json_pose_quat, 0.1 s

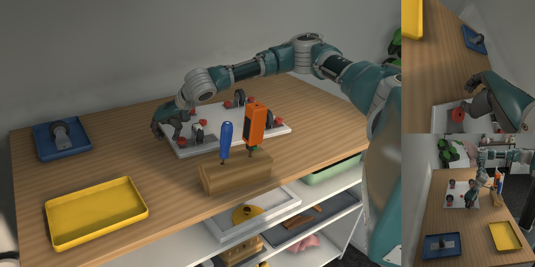R 607 -256 44, 3 -21 -98, 99 17 -1, 27, tips 16 28 123, 24 70 125, 6 71 125, -10 40 64, -22 40 57. Base. Camera 232 443 557, 30 -79 -54, -93 -37 3
{"arm": {"position": [0.607, -0.256, 0.044], "rotation": [0.079, 0.642, 0.760, -0.072], "gripper": 0.027, "thumb": [0.016, 0.028, 0.123], "index": [0.024, 0.070, 0.125], "middle": [0.006, 0.071, 0.125], "ring": [-0.010, 0.040, 0.064], "little": [-0.022, 0.040, 0.057]}, "base": [0.000, 0.000, 0.000]}

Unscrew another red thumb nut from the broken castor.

{"arm": {"position": [0.606, -0.256, 0.040], "rotation": [0.060, 0.793, 0.599, -0.090], "gripper": 0.049, "thumb": [0.013, 0.006, 0.124], "ring": [-0.010, 0.040, 0.066], "little": [-0.022, 0.040, 0.059]}, "base": [0.000, 0.000, -0.002]}
